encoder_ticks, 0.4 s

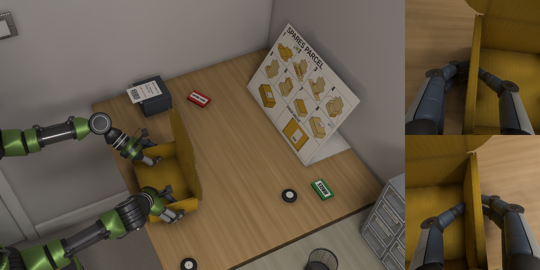R joints -7 -2 93 41 -52 73, 602 -117 787, 66 -6 -75, -10 -100 0, 20, tips 0 -19 144, 12 18 145, -12 18 145. L joints -5 2 88 50 -56 57, 621 104 783, 70 -5 -71, -7 -100 0, 4, tips 0 10 143, 12 -11 145, -12 -12 145. Torso joints 616. Base. Camera 354 -854 2121, 26 57 -78, 91 -42 0
1965,2030,3109,2515,1461,2879,20,0,-19,144,12,18,145,-12,18,145,1990,2066,3045,2617,1412,2701,4,0,10,143,12,-11,145,-12,-12,145,616,0,0,2048

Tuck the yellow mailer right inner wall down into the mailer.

1975,2029,3109,2519,1454,2872,4,0,2,135,12,1,139,-12,1,139,1989,2066,3034,2625,1421,2687,0,0,1,139,12,-4,142,-12,-3,142,615,0,0,2048
